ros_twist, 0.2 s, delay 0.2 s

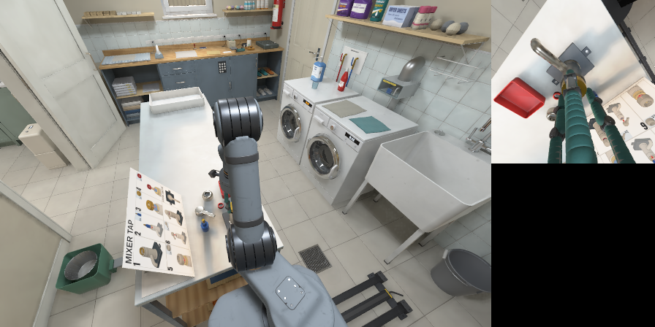R 480 15 1002, 1 0 -100, -100 4 -1, 49. Base. Camera 18 140 1697, 68 -26 -69, -35 -94 0

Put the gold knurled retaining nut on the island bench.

twist: {linear: {x: 0.001, y: 0.001, z: 0.008}, angular: {x: -0.02, y: 0.00, z: 1.35}}
gripper: {position: 0.038}
cmd_vel: {linear: {x: 0.000, y: 0.000}, angular: {z: 0.00}}
